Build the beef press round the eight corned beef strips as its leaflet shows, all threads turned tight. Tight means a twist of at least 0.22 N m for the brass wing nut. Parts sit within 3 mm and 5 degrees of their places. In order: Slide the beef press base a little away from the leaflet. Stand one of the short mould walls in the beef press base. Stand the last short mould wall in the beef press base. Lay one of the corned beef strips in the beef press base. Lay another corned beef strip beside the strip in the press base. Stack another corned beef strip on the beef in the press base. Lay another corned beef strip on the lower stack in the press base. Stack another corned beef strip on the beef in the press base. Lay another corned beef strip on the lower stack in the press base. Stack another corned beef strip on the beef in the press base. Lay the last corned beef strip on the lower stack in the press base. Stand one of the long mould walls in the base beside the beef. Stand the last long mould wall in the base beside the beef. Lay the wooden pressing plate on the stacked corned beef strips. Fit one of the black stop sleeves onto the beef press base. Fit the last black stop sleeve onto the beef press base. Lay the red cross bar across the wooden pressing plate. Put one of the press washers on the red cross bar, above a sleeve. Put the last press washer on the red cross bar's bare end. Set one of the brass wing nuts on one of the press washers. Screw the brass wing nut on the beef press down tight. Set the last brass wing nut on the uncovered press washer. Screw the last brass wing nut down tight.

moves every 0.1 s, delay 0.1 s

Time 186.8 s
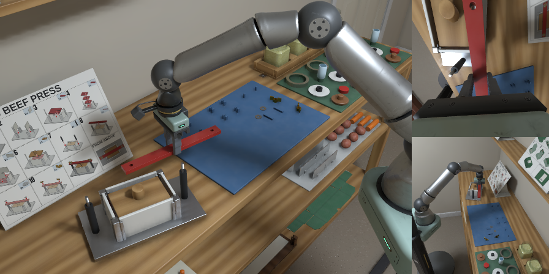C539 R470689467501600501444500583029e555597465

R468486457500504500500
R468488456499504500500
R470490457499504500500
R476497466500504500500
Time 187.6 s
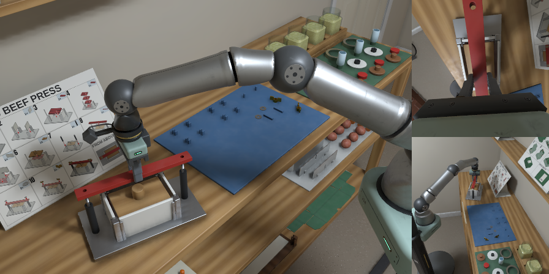C539 R451684438501600500453500588029e540613446

hold
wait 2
R500502501
R500506501
R500509501
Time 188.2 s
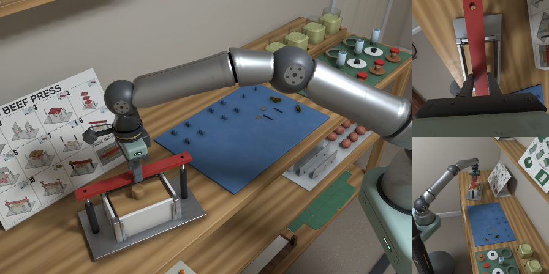C539 R451685439501600500453500588029e540614446

R500510500
R500512500
R500512500
R501507500500500501500
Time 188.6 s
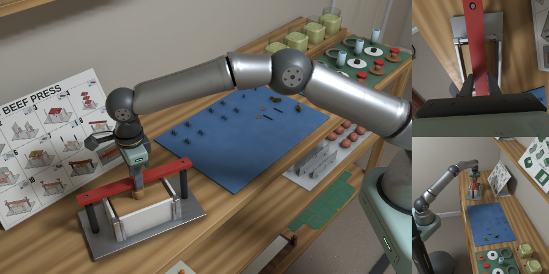C539 R451690439501600500453500588029e539615447

R502502500
R500499500
R497500500
R499500499
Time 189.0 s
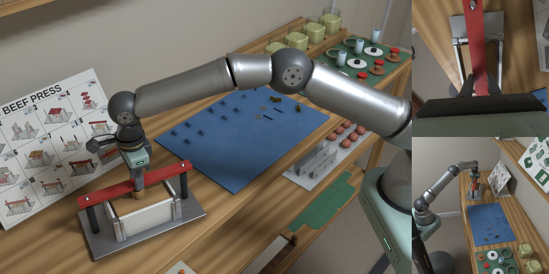C539 R451692439500600500453500588029e539615447

R502499499
R501499501
R498500503
R498501501
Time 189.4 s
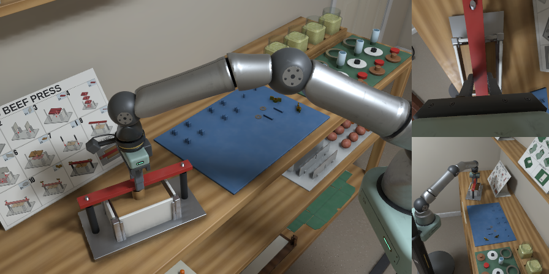C539 R451692439500600500453500588029e539615447

R500501500
R501503500
R501505500
R500504500
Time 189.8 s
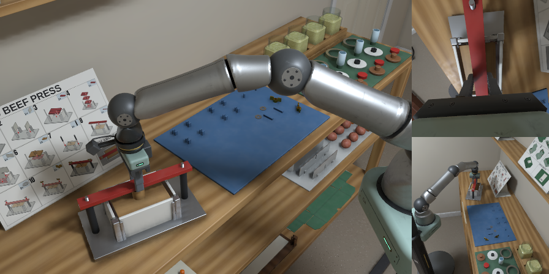C539 R451694439500600500453500588029e539615447

hold
hold
hold
R500500500500500500511
hold
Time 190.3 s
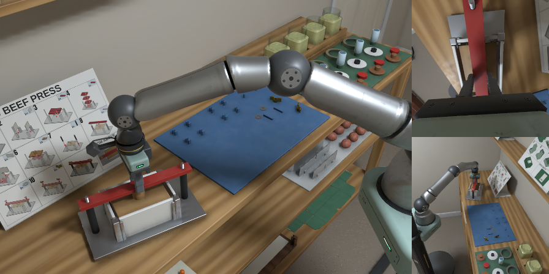C539 R451694439500600500453500588029e539616447

hold
hold
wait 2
R501491500
R503482503500500500497
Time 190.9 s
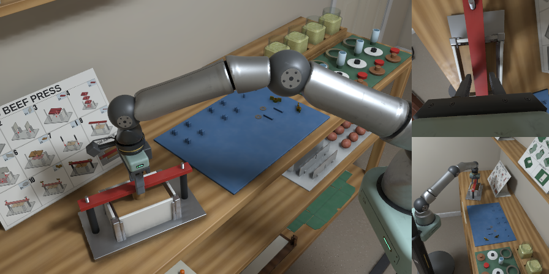C539 R451694439500600500453500588040e538616447

R512479515499501502500
R523483529498502504500
R531490539498502504500
R533499541498502504500e532468531
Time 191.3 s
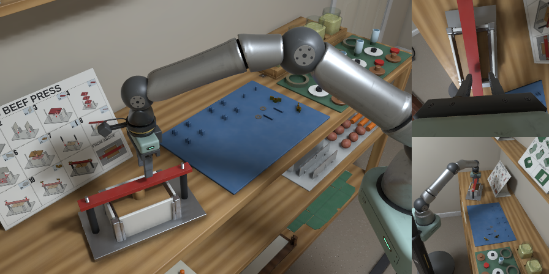C539 R458686448496600499455499589037e545605452

R533505541498502504500
R534505542498502504500
R534506542498502504500
R534506543498502504500
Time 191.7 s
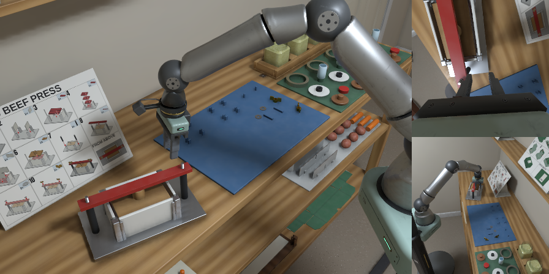C539 R472688466489599496458499591037e559593464

R534506543498502504500
R534506541498502504500
R533507542498502504500
R533507542498502504500
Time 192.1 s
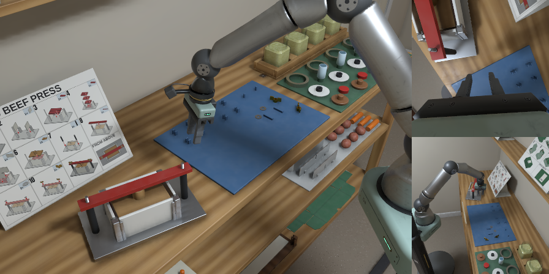C539 R487691485483598493460499592037e572586474

R533506542498502504500
R534506542498502504500
R534506542498502504500
R534506542499502504500
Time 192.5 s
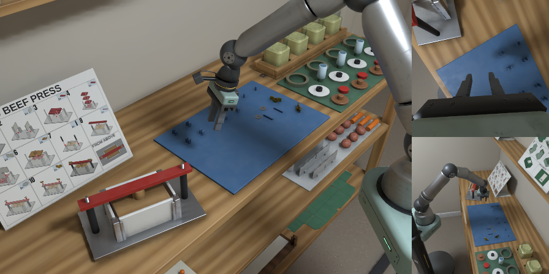C539 R501694504476597491463500593037e583584484

R534507543499502504500
R533507543498502505500
R533507542498503505500
R534507542498503504500
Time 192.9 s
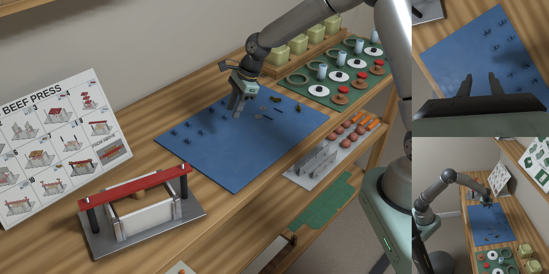C539 R516697523469594489466500594037e596586494

R533509542499502504500
R533513542499502505500e531517526
R531518539498502505500e530522527
R528523535499502504500e526525526
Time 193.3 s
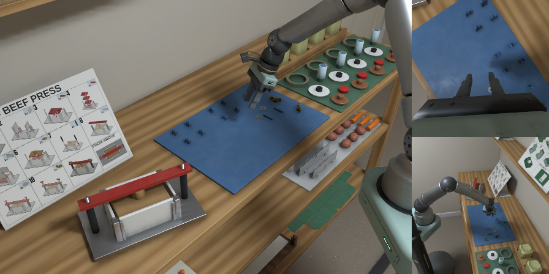C539 R530701542462592488470500595037e609591505

R519527524499502503500e517523521
R510525513499501503500
R503516505
hold
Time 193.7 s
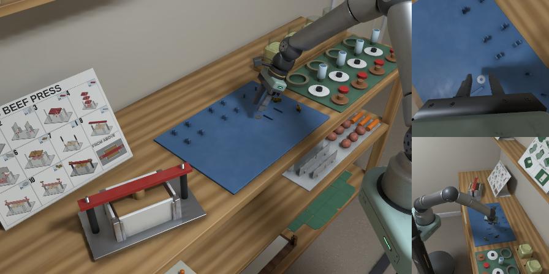C539 R537712551458590487471500596037e617601514

hold
hold
hold
R500510499
R501520499500501499500
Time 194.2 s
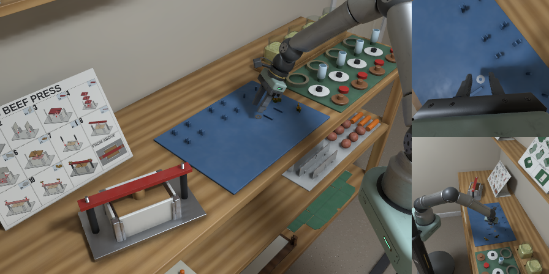C539 R537712551458590487471500596037e617602515

R501521499
R500516500
R500509500
hold
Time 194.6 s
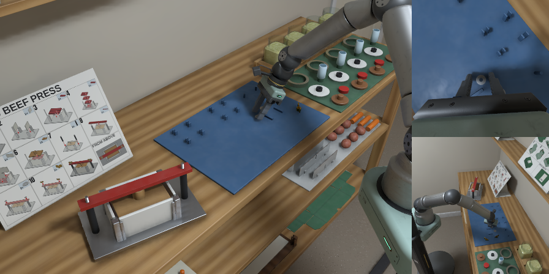C539 R538720551458590488472500596037e616607518

hold
hold
R500501500500500500463
hold
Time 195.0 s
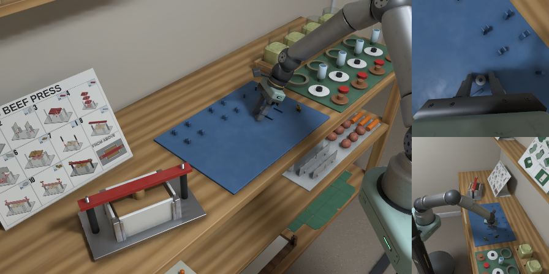C539 R538721551458590488472500596037e615607518

hold
hold
hold
hold
R499493500
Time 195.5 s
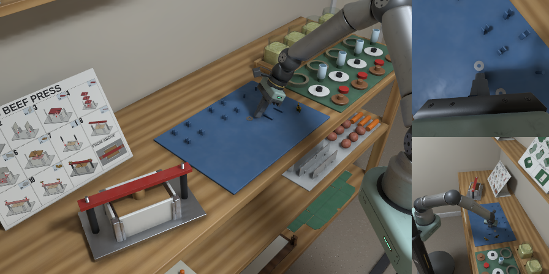C539 R538721551458590488472500596000e616607518

R499485500
R500480500
R500482500500500500538
R500489500
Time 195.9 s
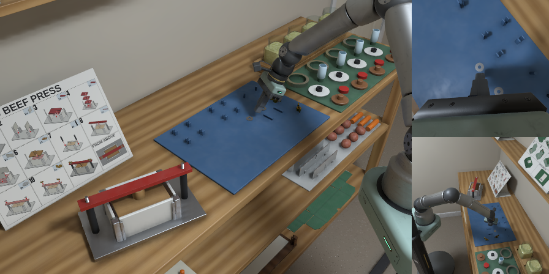C539 R538715551458590488472500596001e616604516

hold
hold
hold
hold
R499491500
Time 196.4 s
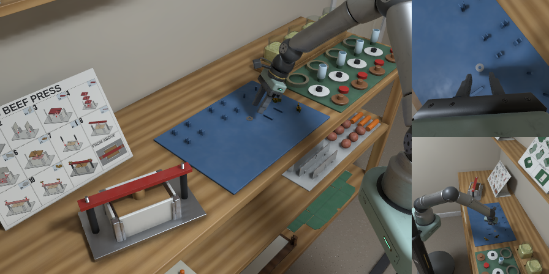C539 R538713551458590488472500596038e616602515

R496482499
R486486495
R476498492500499501500
R480510494
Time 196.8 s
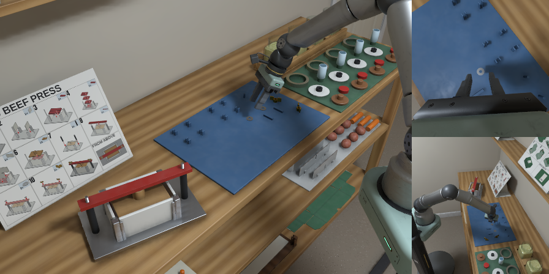C539 R533708549458590488472500596038e615599513

R492517498
R499513500
hold
hold
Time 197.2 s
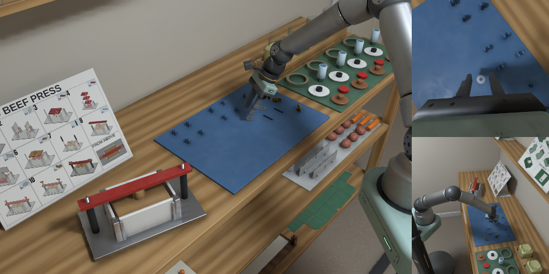C539 R530713548458590488471500596038e611603515

hold
hold
R500510499
R500519499
R500520500
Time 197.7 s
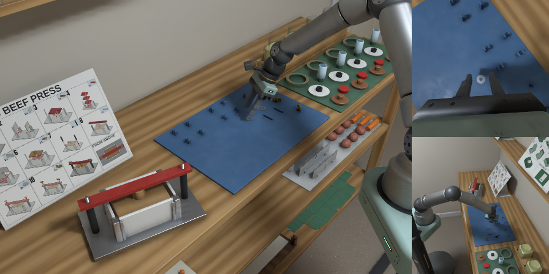C539 R530715548458590488472500596038e611604515

R500514500
R499508500
hold
hold
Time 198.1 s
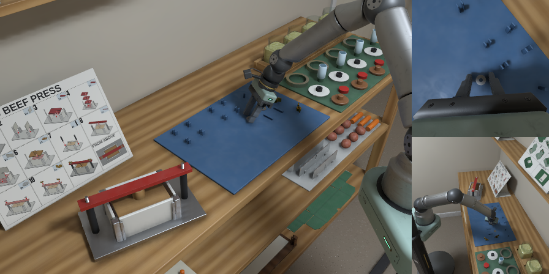C539 R530721548458590488472500596038e610608518

R500501500500501499462
hold
R500501500500500500500
hold
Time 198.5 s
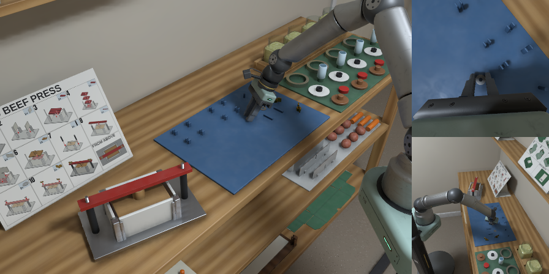C539 R530721548458590488472500596022e609607517

hold
hold
R500492500
R499482499
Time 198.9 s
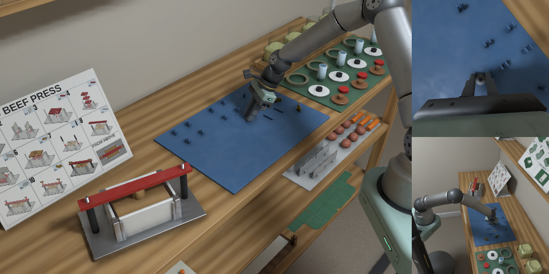C539 R530721548458590488472500596022e610608517

R496469495
R490462488
R479467477500501500500
R469478467
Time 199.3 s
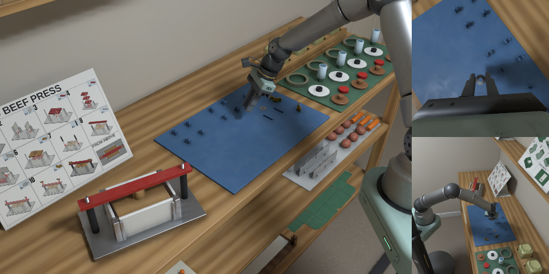C539 R527707544458590488472500596022e610600512

R465486461500501500500
R464490460500501500500
R463492460500502500500
R463494459
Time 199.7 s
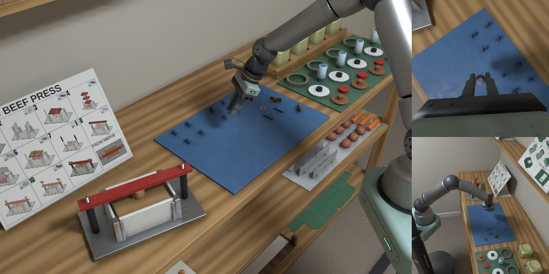C539 R511701527458590489474500597022e601592503

R464493459500501500500
R464493460
R464493460500501500500
R464493460500502500500
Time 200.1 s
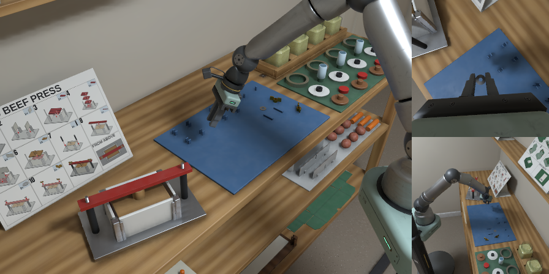C539 R495698509458590490476500597022e589589494

R463493460
R463493460500501500500
R464493459500502500500
R464493459
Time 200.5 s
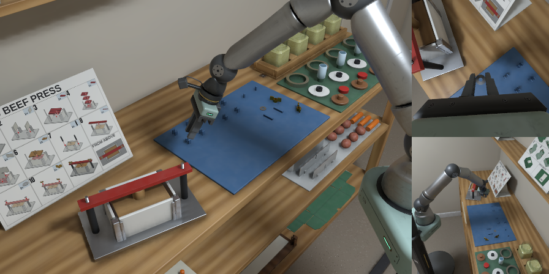C539 R479695491458590490478500598022e576588483

R464493460500501501500
R464493460500501501500
R464493460501501500500
R463493459501502500500
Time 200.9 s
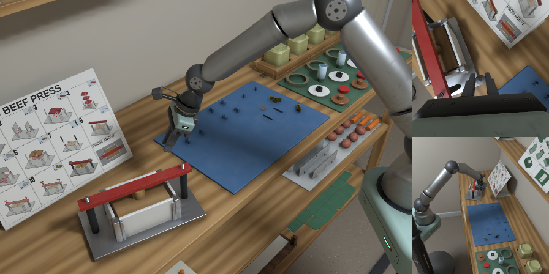C539 R464692473457590491480500598022e565589470

R463494459
R464493460500501500500
R464493460500501500500
R463493460500502501500
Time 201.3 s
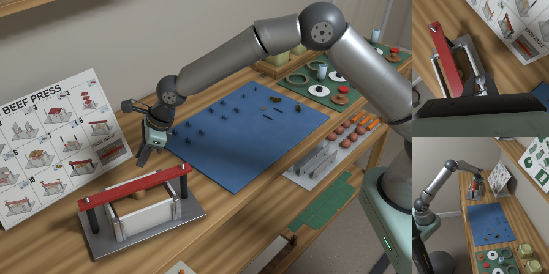C539 R448689454458590493482500598022e555594457

R463493459
R464493460500501500500
R464493460500501500500
R464494461500501501500
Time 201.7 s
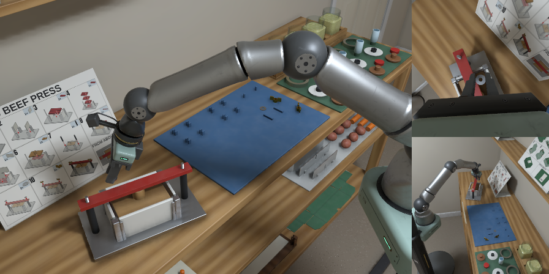C539 R432686436458590493485500599022e545604445

R470495467500501501500
R479496476
R489497488
hold
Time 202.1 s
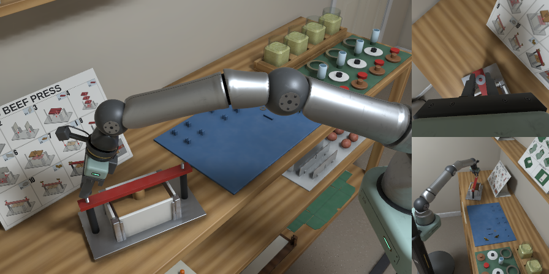C539 R421684423457590494485500599022e536620435

R500500500
R500500500500501500500
hold
R500500500
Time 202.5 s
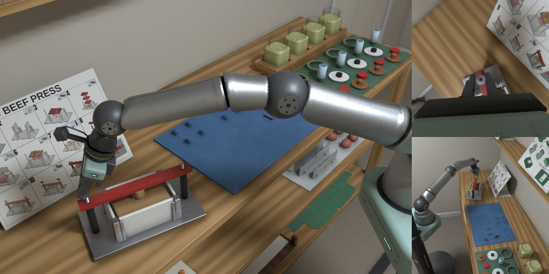C539 R420684423457590494486500599022e536621434

R500500500
R500503500
R501508500499499500500
R501511501
R500511501
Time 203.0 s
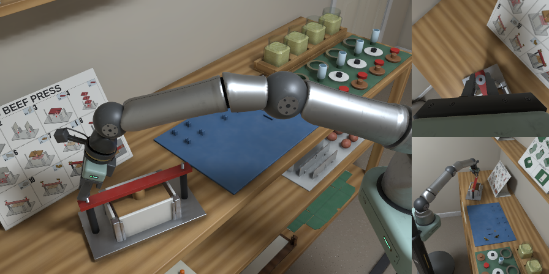C539 R421686423457590494486500599022e535621434

R500511500
R500511500
R500507500
hold
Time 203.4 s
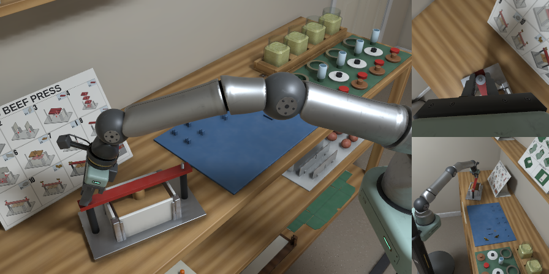C539 R421690423457590493486501599022e535623435

hold
R500500500500500500510
hold
hold
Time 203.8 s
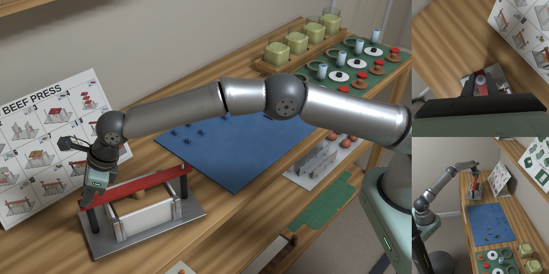C539 R421691423457590493486501599032e535623435

hold
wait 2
R502489502500500499506
R505477506
R515472517501501498500
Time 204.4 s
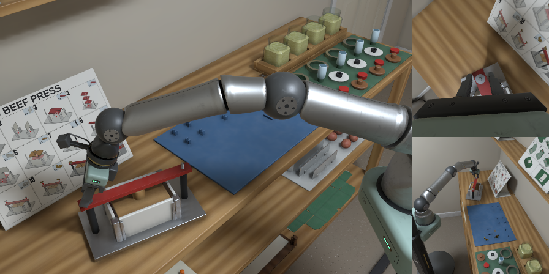C539 R421688424457590493486501599038e535622435

R526476528501501497500
R532484536500501496500
R535493539500501496500
R535500539501501496500
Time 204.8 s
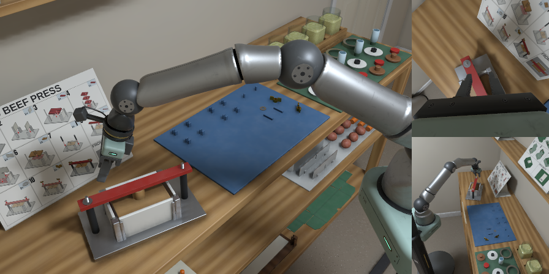C539 R433679437461592495487500599038e542607441

R536503539501501496500
R536505540500501496500
R536507540500501496500
R535508539500501496500
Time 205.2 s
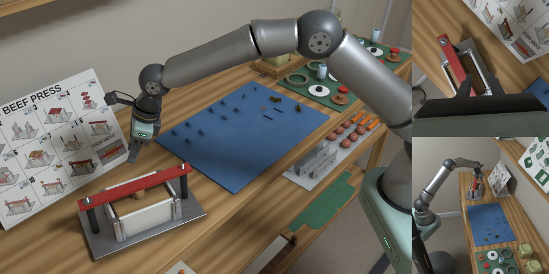C539 R448681455466594496489500599038e552595450

R535509539500501496500
R535509539501501496500
R535509539501501496500
R535509539500500496500
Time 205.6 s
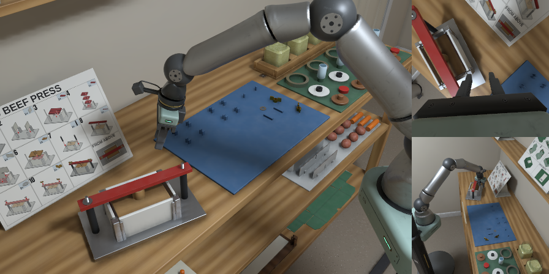C539 R464685472471596497490500599038e560589458

R535509540500500496500
R536509539500501496500
R536509538500501496500
R535509539500501496500
